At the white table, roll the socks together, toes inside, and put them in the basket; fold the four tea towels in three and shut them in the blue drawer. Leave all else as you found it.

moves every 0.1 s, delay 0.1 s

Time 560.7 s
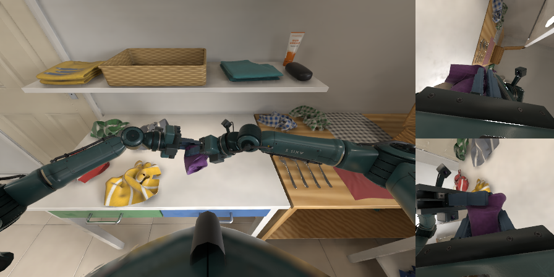C543 R483599334422559521562570534044e596562295 L492596341591535521534406508007e388575277 E500543

hold
R500501501500500499497
hold
R500500501500500500497
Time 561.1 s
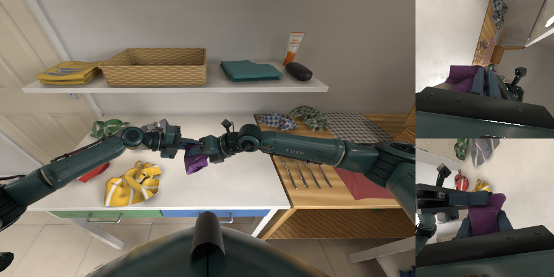C543 R483599334422559521563570534041e596562295 L492595341591535521534406508007e388575277 E500543

hold
R501500501500501500497
hold
hold
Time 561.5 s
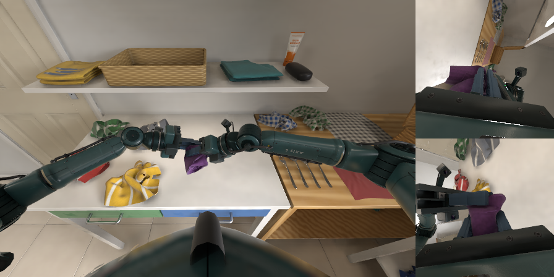C543 R483599334422559521562570534038e596562295 L492595342591535521534406508007e388575277 E500543

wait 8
L500500500500500500506
hold
L500500500500500500510
R500500500500500500497 L499500501
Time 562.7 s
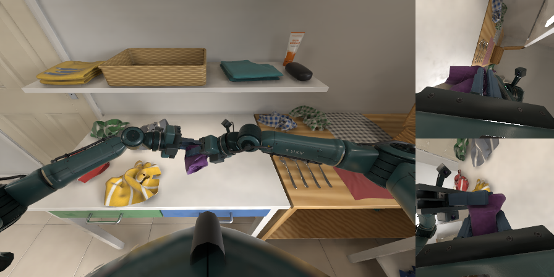C543 R483599334422559521563570534037e596562295 L492595342591535521534406508014e388575277 E500543

L498500505500501500509
R500500500500500500497 L497500512
L493499517500500500505
R500500500500500500497 L487497517
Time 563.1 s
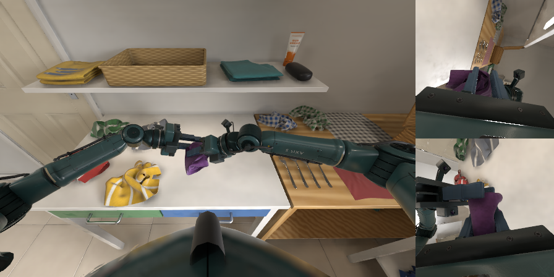C543 R483599334422559521563570534033e596562295 L491595345592535520534406508031e390575278 E500543

L481494512
R499499500500500500497 L477493506
L475491503500500500505
R500500500500500500497 L474491501
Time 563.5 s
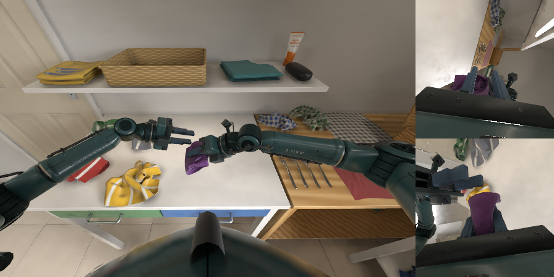C543 R483599334422559521563570534028e596562295 L483593349591535520534406508036e389574278 E500543

L474490501500500500503
R500500499500500500497 L474490501
R500500500 L474492501500500502500e488488493
L474495498499501505500
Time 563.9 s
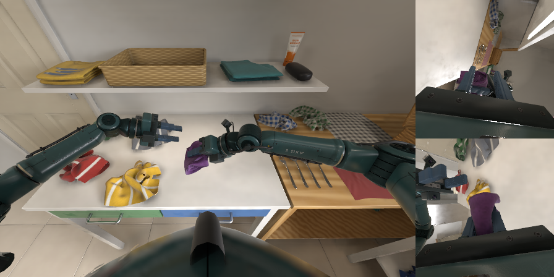C543 R483599334422559521563570534025e596562295 L472589350591535520534406508040e384572274 E500543

L473497494499502509500
L473498492499503511500
L474498492498503511500
L474499492498503511500
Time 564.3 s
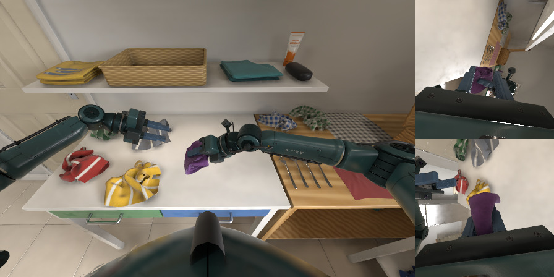C543 R483599334422559521563570534025e596562295 L460588347587547517546412508040e379565271 E500543

L474500492499504512500
L473499492499504512500
L473499492498503512500
L474499492498503512500
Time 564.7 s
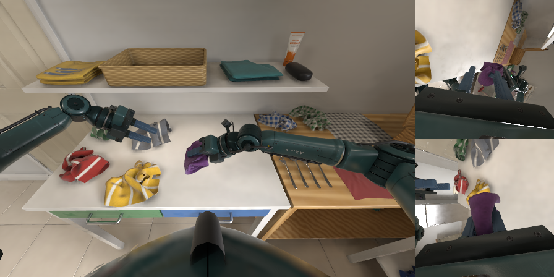C543 R483599334422559521563570534025e596562295 L449587344578561512561421507040e376560269 E500543

L474499492499503512500
L474499492499503512500
L474499492499503512500
L474500492498503512500
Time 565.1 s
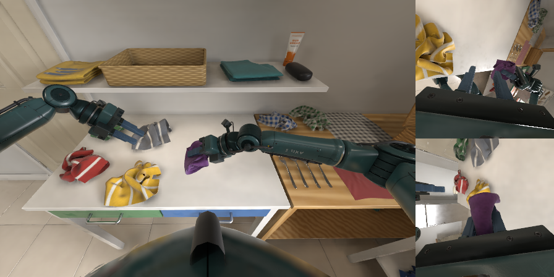C543 R483599334422559521563570534025e596562295 L438587341567574508574433505040e373555267 E500543

L473500492498503511500
L473499492498503511500e496489496
L474499492499504512500
L475499492499503512500
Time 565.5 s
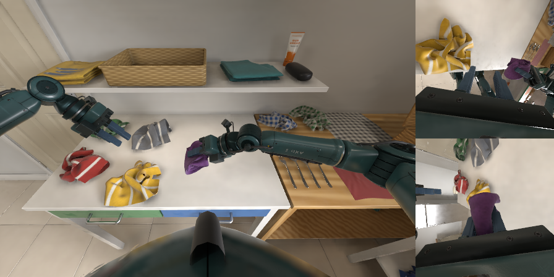C543 R483599334422559521563570534025e596562295 L427587337554584503584446503040e372551266 E500543

L479500493499503510500
L485499495499502507500
L491500497499501504500
hold
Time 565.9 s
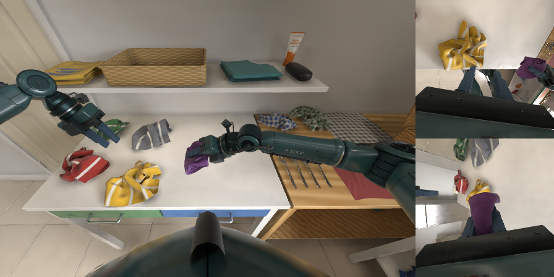C543 R483599334422559521563570534025e596562295 L419586335543590500590457500040e371549264 E500543

hold
hold
R502497500499502500500 L501500500
R504494500498504500500 L501501499500500501500
R507489500496508501500 L502502497500500503500
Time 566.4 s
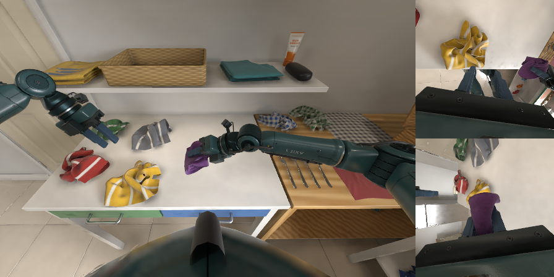C543 R483599334423559522563570533025e596562295 L418586335542591500591458501040e371548264 E500543

R509485500495511501500 L503503495500500504500
R511482500494513501500 L504503495500500504500
R511480501493514501500 L503504495500500504500
R511480501492514502497 L504504495500500504500
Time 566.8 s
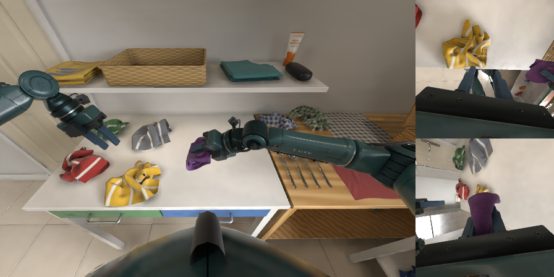C543 R487593334426560529566573519025e599561293 L419587333538593500593462500040e370548264 E500543

R512481501493514502500 L503503495500500504500
R512481501493514501500 L504503495500500505500
R511481501493514501500e503490501 L504503494500500505500
R511481501493514501500 L504504494500500504500
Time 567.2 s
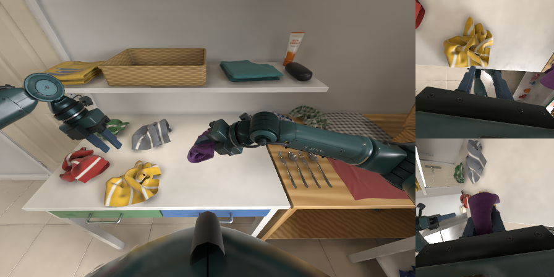C543 R492585334431562537566575497024e601559292 L421589331532595500595468500040e370548264 E500543

R512481501493514501500 L503504495500500504500
R512480500493514501500 L503504495500500504500
R512481501493514501500 L504503495500500504500
R511481501493514501500 L504503494500500505500
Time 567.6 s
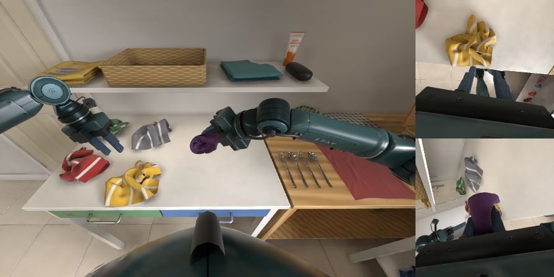C543 R497577335438565544562575476023e603555292 L423590329526597500597474500040e370548264 E500543

R512481501493514501500 L504503494500500505500
R512480500493514501500 L503504495500500505500
R512479501493514501500 L503504495500500504500
R512477503495515501500e499483504 L504504495500500504500
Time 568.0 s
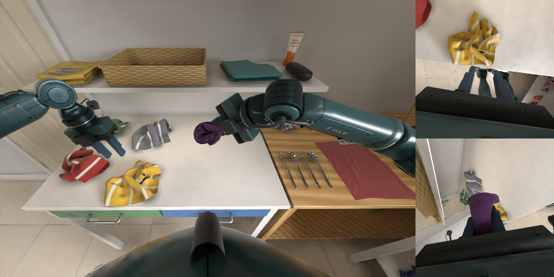C543 R502569335447569549554572457023e602550293 L424592326519598500598481500040e371548265 E500543

R514475504497515500500 L504504495499500504500
R516474504499516499500 L504504495500500504500
R516473505499516499500 L504503494500500505500
R515473505499516499500 L503503494500500505500
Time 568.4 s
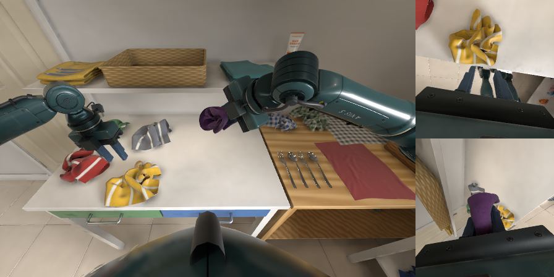C543 R508559336458572556543570442023e602544295 L426594324513599500599487500040e371549266 E500543

R515473505499516500500 L504503495500500504500
R515473505499516500500 L503504495500500504500
R516473505499516499500 L503504495500500505500
R515474504499515499500 L504504495500500504500
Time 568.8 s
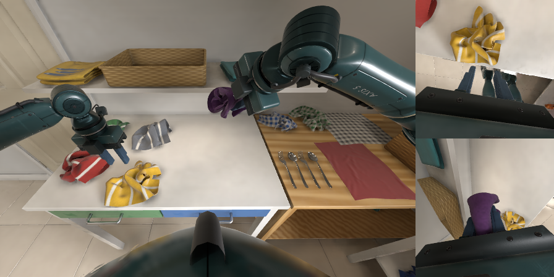C543 R514548338472573563529569433023e599536297 L427595322507600500600493500040e372549267 E500543

R514476504499514499500e494480502 L504503495500500504500
R511482503499511500500e494484501 L502502496
R507489502499507500500e497489500 L501501498500500502500
R503494501
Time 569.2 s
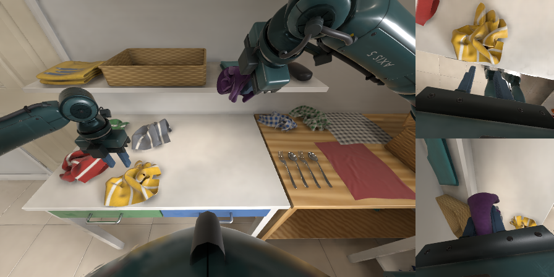C543 R520537340486574566516567428023e596528298 L428596320501600500600499500040e373550269 E500543

hold
hold
hold
hold
R500496500e499496501 L500496500e500493501
